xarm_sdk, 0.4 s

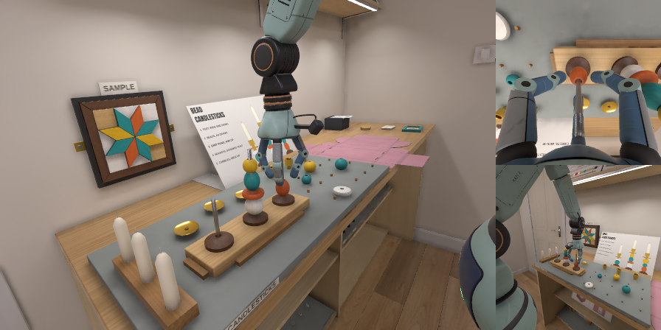R 408 -2 907, 0 0 -100, 50 87 0, 44, tips 0 -30 146, 26 15 146, -26 15 146. Base. Camera 87 421 1109, 68 -67 -31, -72 -69 -9
arm.set_servo_cartesian([407.7, -1.8, 906.9, 179.9, -0.3, 150.1])
arm.set_gripper_position(264)
arm.move_thumb(0.0, -30.3, 146.4)
arm.move_index(25.8, 15.3, 146.3)
arm.move_middle(-26.0, 15.1, 146.4)
base.move(0.0, 0.0, 0.0)

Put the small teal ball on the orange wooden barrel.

arm.set_servo_cartesian([395.9, -53.8, 931.3, 179.8, -0.2, 155.3])
arm.set_gripper_position(232)
arm.move_thumb(0.0, -26.7, 145.2)
arm.move_index(21.3, 12.0, 145.2)
arm.move_middle(-21.0, 12.7, 145.3)
base.move(0.0, -0.1, 0.0)
